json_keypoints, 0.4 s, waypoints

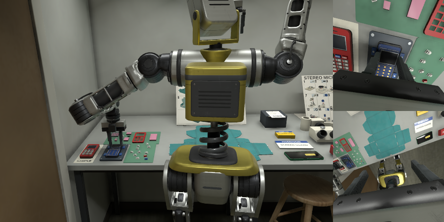R 338 -47 554, 0 0 -100, 0 -100 0, 110. L 274 475 33, -2 -2 -100, 13 -99 2, 43. Base. Camera -869 4 589, 94 17 -31, 17 -98 -3
{"right": {"points": [338.0, -47.4, 674.3, 338.1, 17.8, 554.4, 338.0, -112.2, 554.2]}, "left": {"points": [277.0, 477.6, 152.5, 278.5, 443.4, 33.3, 270.4, 506.2, 31.9]}, "base": [0.0, 0.0, 0.000]}

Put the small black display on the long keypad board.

{"right": {"points": [338.0, -47.6, 674.3, 338.0, 17.5, 554.4, 338.0, -112.5, 554.2]}, "left": {"points": [279.4, 481.3, 149.3, 280.7, 448.8, 29.9, 273.0, 508.2, 28.7]}}
